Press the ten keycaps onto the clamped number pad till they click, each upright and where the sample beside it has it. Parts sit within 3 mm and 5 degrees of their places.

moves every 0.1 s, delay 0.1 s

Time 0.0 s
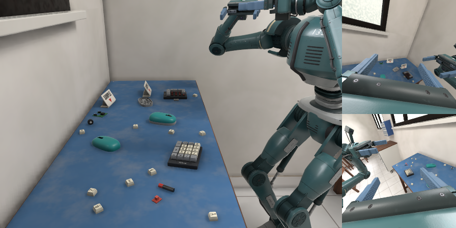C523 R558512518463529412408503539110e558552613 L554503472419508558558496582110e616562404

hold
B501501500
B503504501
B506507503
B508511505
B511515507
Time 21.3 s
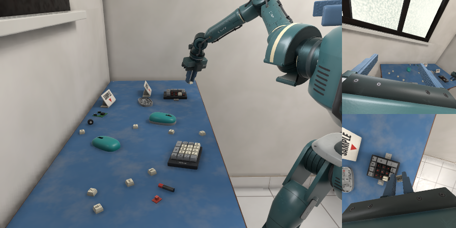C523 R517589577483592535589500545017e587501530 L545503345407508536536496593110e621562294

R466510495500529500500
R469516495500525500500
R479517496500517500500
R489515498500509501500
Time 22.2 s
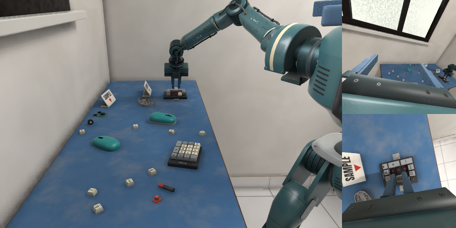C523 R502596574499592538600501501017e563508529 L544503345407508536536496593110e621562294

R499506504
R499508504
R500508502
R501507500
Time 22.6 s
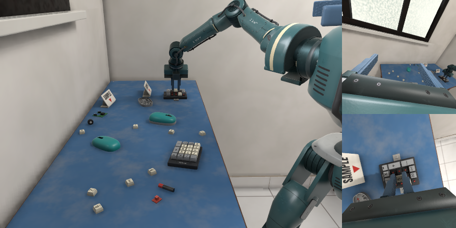C523 R502599576499592538600501502017e562510530 L544503345407508536536496593110e621562294

R500507500
hold
R500502500500500500506
hold
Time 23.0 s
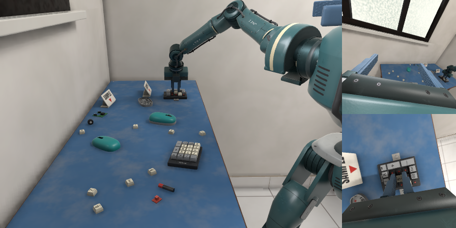C523 R502601576499592538600501501017e561511530 L544503345407508536536496593110e621562294

hold
hold
R500499500500500500506
R500494500
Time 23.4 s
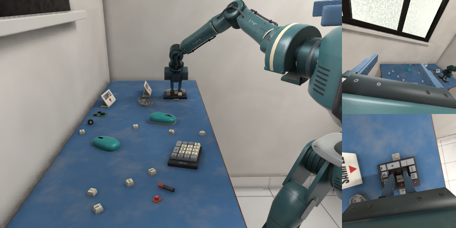C523 R502601576499592538600501501028e561511530 L544503345407508536536496593110e621562294

R500489500
R500492500
R500497500
hold
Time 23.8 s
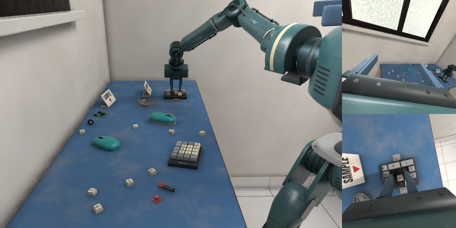C523 R502598576499592538600501502029e562510530 L544503345407508536536496593110e621562294

hold
R500501501500500500470
hold
R500503501
R500504501
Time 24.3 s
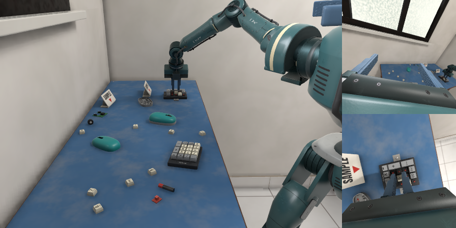C523 R502599576499592538600501502012e562510530 L544503345407508536536496593110e621562294

R500505500
R500505500
R500504500
R500504500
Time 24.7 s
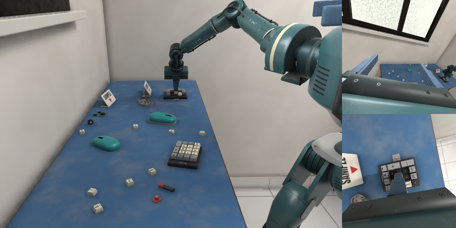C523 R502600576499592538600501501000e561511530 L544503345407508536536496593110e621562294

hold
hold
R499497499500500499536
R498488496500498499500
R493476486500494500500e511488499
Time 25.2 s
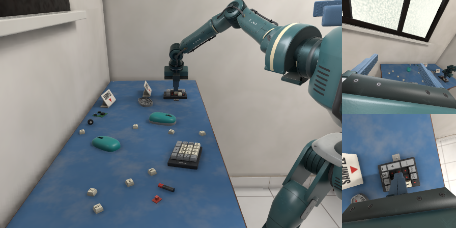C523 R502600576499592538600501501004e561511530 L544503345407508536536496593110e621562294

R488469473500488500500
R481473458501481500500
R476481447501476500500
R473491441500473500500
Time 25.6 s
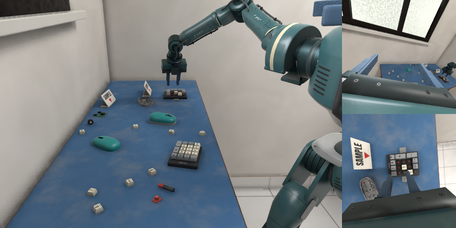C523 R498590568494592538599500514035e565504528 L545503345407508536536496593110e621562294

R473497441500471500500
R474501442500469501500
R475500443500469501500
R475500444500469501500
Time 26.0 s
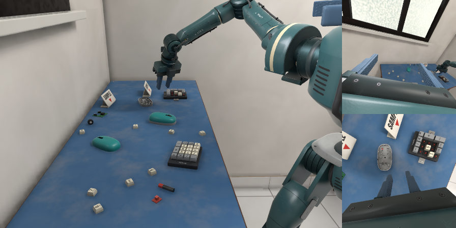C523 R485587540477591533582500558036e564502527 L544503345407508536536496593110e621562294

R475500444501469501500
R475501442500469501500
R475501440500469501500
R474502439500471501500
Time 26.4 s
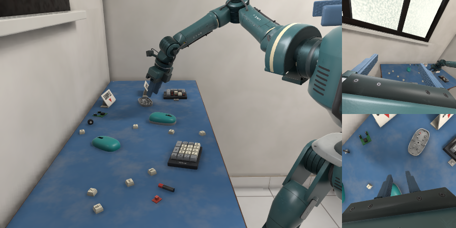C523 R476587519465591523552499585036e559507528 L544503345407508536536496593110e621562294

R475505440500473501500
R479516449500478501500
R485526463499484501500
R492526479499490501500
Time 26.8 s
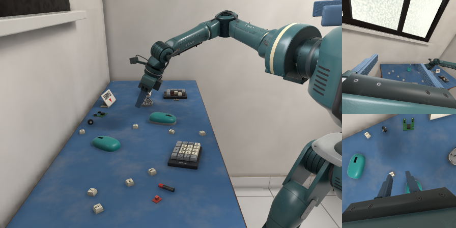C523 R465590491458590506510498600036e549522527 L544503345407508536536496593110e621562294

R497519492
R499509498
R500503500500500500500
hold
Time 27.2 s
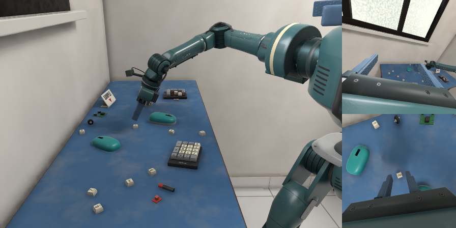C523 R462598485457590501501499600036e546531526 L544503345407508536536496593110e621562294

hold
hold
R500501500500505500497
R499502501500511500509
R499503501500520500497
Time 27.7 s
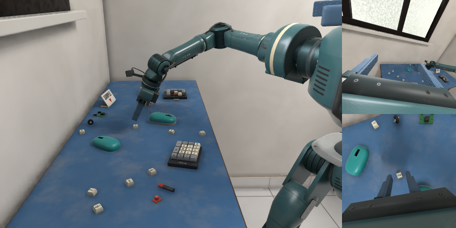C523 R462598485457590502503499600033e545531526 L544503345407508536536496593110e621562294

R498503501500527500500
R499504501500531500500
R499505502501532500497
R499504502501532500500
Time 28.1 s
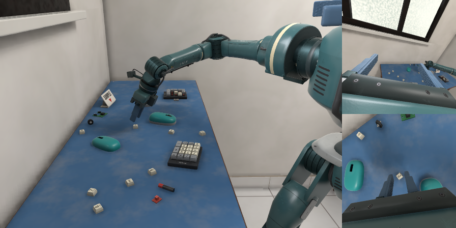C523 R462600486461590517539500592030e542543524 L544503345407508536536496593110e621562294

R499504501500533501500
R500505501500533501500
R501505501501532500500
R500504501501532500500
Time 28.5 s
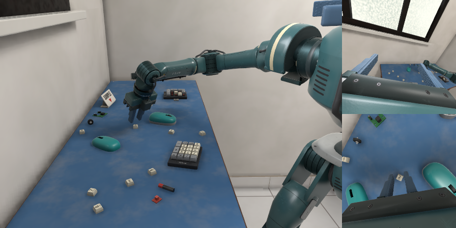C523 R462602487473590533577500563027e535557515 L544503345407508536536496593110e621562294

R500504500500531500503e485510478
R501504500500526500500e487501484
R501503500501520500497e490498489
R500505500500511500500
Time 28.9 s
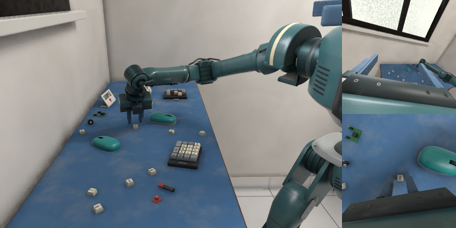C523 R462604487490590542597500524030e529562506 L544503345407508536536496593110e621562294

R500506500500504500497
R500506500
R500504500500500500497
R500502500
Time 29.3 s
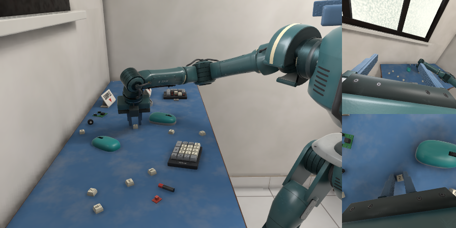C523 R462606487495590543599500514024e528562504 L544503345407508536536496593110e620562294

R500501500500499500497
hold
R500500501500500500497
hold
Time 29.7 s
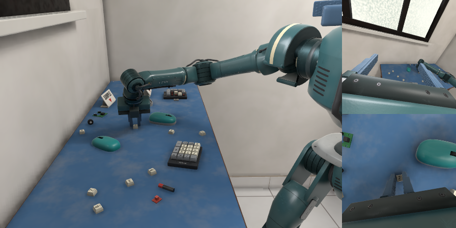C523 R462607487494590543599499514018e528562504 L544503345407508536536496593110e620562294

hold
hold
R500492500
R500483501500498500500e499488505
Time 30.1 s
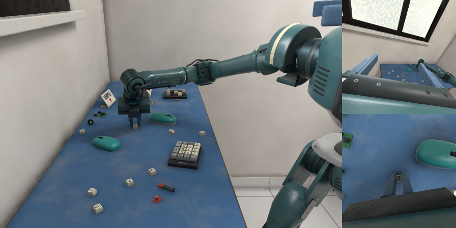C523 R462606487495590543599499514016e528562505 L544503345407508536536496593110e620562294

R503469507500494500500e503478514
R507459516500489500500
R515462532500483500500
R522474545500479500500
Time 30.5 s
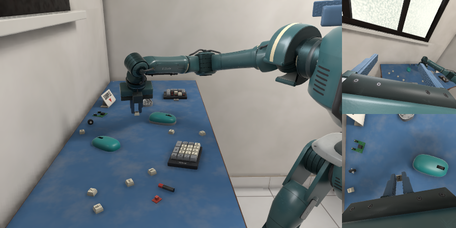C523 R464592492489590542597500526016e530555510 L544503345407508536536496593110e621562294

R525486551500477500500
R525494550499476499500e555423534
R527499552499474499500e556429520
R529500557499472500500e560440512
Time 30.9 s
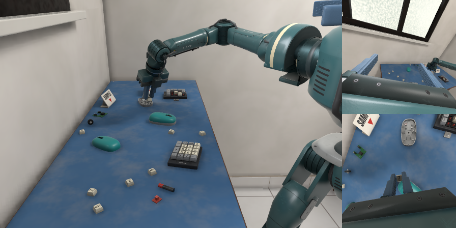C523 R475587513475590536582500558016e549528528 L544503345407508536536496593110e621562294

R529499558499471500500e558455506
R528499556499470500500e552472503
R527499554500471501500e547489504
R526499552500473501500e542503506
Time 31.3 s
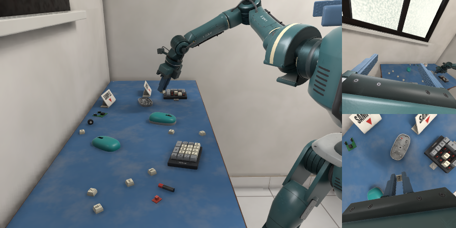C523 R486587534464590524555500584016e573508532 L545503345407508536536496593110e621563294

R526501551500475500500e537518509
R527504553501476500500e532528510
R527508552501478500500e524533509
R525515547501481500500e515533507
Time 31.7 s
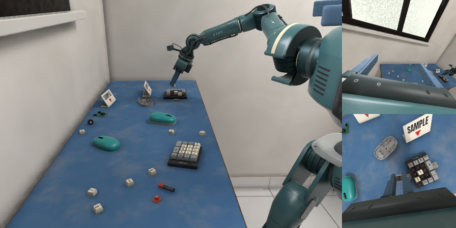C523 R499588560456590507517500599016e590514535 L544503345407508537536496593110e621562294

R520519538501485500500e505531506
R512519523501491499500
R506515510500496499500
R502507503
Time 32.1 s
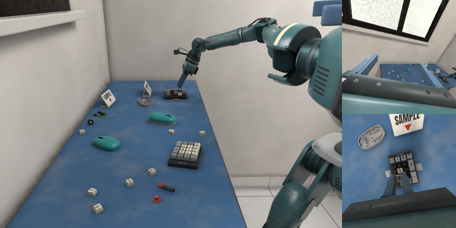C523 R506596573456590499499500600016e594527538 L544503345407508536536496593110e621562294

hold
R500500500501500500500
hold
hold
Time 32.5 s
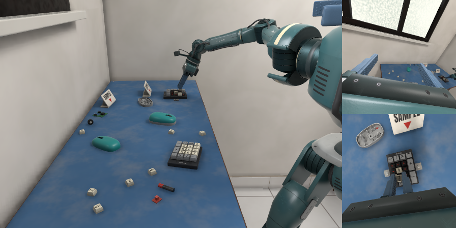C523 R507597574456590499499500600016e593528538 L544503345407508536536496593110e621562294

R498502501
R497505501500499500500
R497507500
R499506500
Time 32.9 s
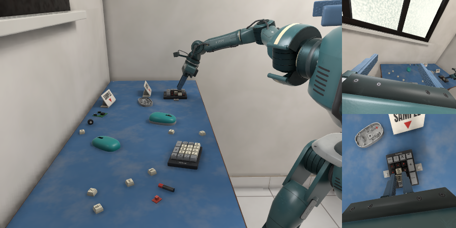C523 R506598574456590499498500600016e592528538 L544503345407508536536496593110e621562294

R500505500
R500504500
R500503500
R500501500500500500507
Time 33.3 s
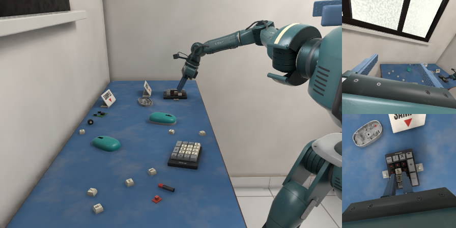C523 R506600574456590499498500600016e592529538 L544503345407508536536496593110e621562294

hold
hold
hold
R500500500500500500507
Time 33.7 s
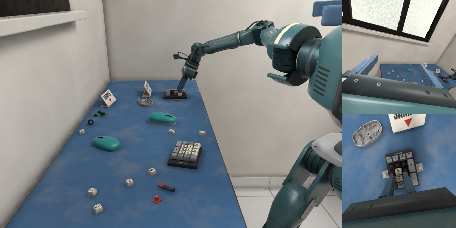C523 R506601574456590499498500600023e592530538 L544503345407508536536496593110e621562294

R500496500
R500493500
hold
R500498500
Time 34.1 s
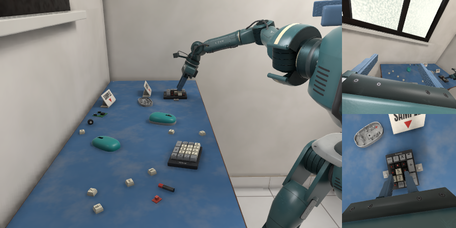C523 R506599574456590499498500600030e592529538 L544503345407508536536496593110e621562294

hold
hold
R499501500500500500469
R499502501
R499503500
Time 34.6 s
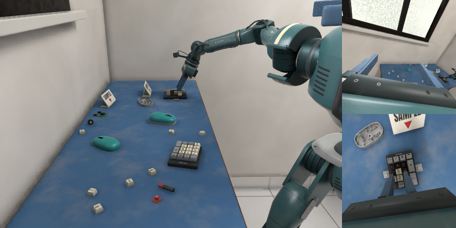C523 R506599574456590499498500600025e592529538 L544503345407508536536496593110e621562294

R499504500
R499505500
R500505500
R500504500
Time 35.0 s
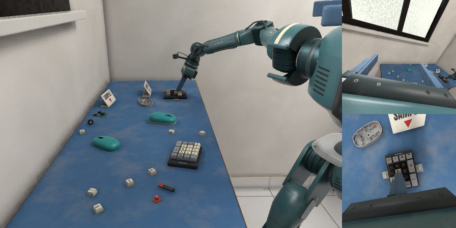C523 R505601574456590499498500600000e591530538 L544503345407508536536496593110e621562294

R501504500
R500504500
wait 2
R500497498500500499536
R500489495
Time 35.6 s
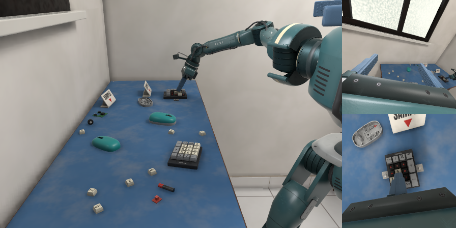C523 R505601574455590499498500600000e591530538 L545503345407508536536496593110e621562294

R498476484
R498469470
R497473454500500499500e513474494
R495482442e508476494
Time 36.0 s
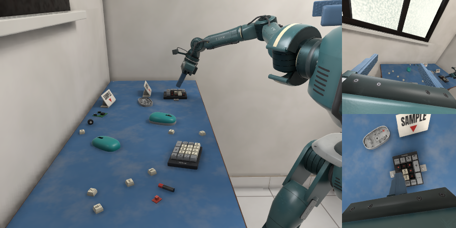C523 R505592567456590499498500600000e594523537 L544503345407508536536496593110e620562294

R494491436500499499500e501477494
R495497434500499498500
R495499434499499498500
R495500434499499498500
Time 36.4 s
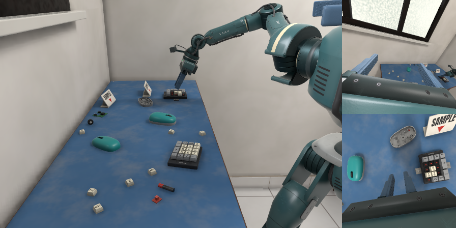C523 R502587541458591500497499600030e595512534 L544503345407508536536496593110e621562294

R495501434e480487496
R495501434500500498500e476493498
R495500434
R495500434499499498500
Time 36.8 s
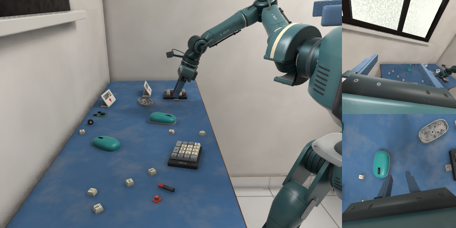C523 R500587513461592500496499600036e587506532 L544503345407508536536496593110e621562294

R495502434499499498500
R495505437
R495516447500500499500
R497526461
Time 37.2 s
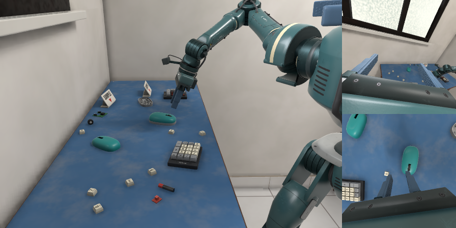C523 R498588488463593499495499600036e570510532 L544503345407508536536496593110e621562294

R498526478
R500519491
R500510498
hold
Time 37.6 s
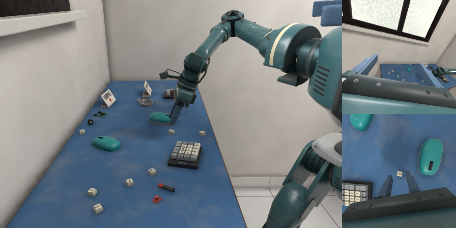C523 R497597474463593499495499600036e557520531 L544503345407508536536496593110e621562294

hold
hold
hold
R500501500500503498497
R500503500500506495496
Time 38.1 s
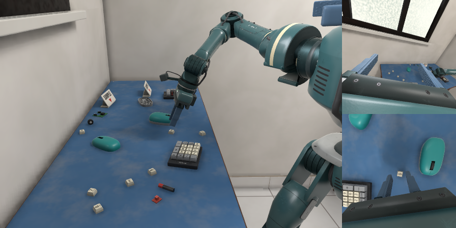C523 R497599473464593499496499600036e557520531 L544503345407508536536496593110e621562294

R499507500499511490500
R499509501499515487497
R499510501498518485500
R499510500497519485497
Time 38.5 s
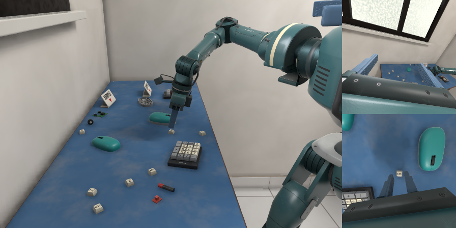C523 R496601474476597502510500599029e552526530 L544503345407508536536496593110e621562294

R499509500497516487500
R500507500498512490497
R500506500499506495500
R500507500
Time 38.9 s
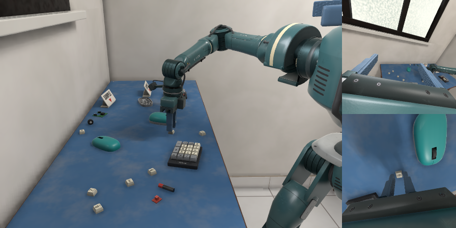C523 R496605474495600502533500594023e547533527 L544503345407508536536496593110e621562294

R500506501
R500504501500500500497
R500502500500500500496
hold
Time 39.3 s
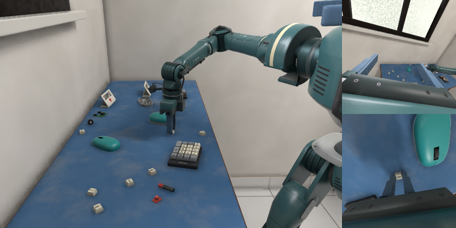C523 R496607474497600501535500594019e546534527 L544503345407508536536496593110e621562294

R500500500500500500497
R500500500
R500500500500500500497
hold
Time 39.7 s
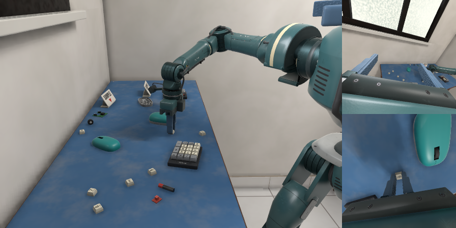C523 R496607474497600501535500594016e546534527 L544503345407508536536496593110e621562294

hold
R500502500500500500496
R500502500500500500509
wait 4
R500495500
R500487502500499500500
R500473506500494500500
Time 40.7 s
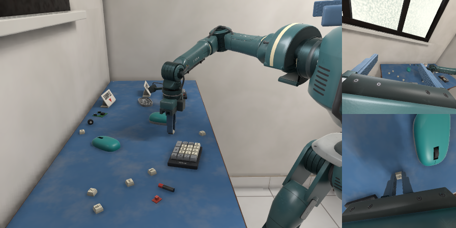C523 R496607474497600501535500594015e546534527 L545503345407508536536496593110e621562294

R500463513500489500500
R500463528500482500500
R501469543499477500500e533470511
R501482553499473500500
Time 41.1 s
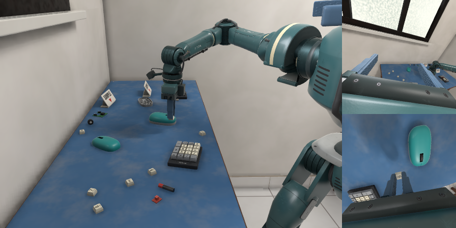C523 R496593480496600501519500598015e552526530 L544503345407508536536496593110e621562294

R501494556500471500500
R502500556501470500500
R503501554500470500500
R503500551500470501500
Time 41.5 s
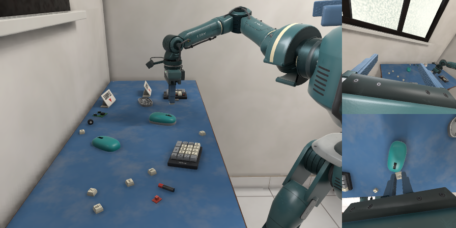C523 R497588503496600499478500598015e566516533 L544503345407508536536496593110e621562294

R502500550500469501500e514502504
R502500550501469500500
R503501551501469500500
R504500552500470500500
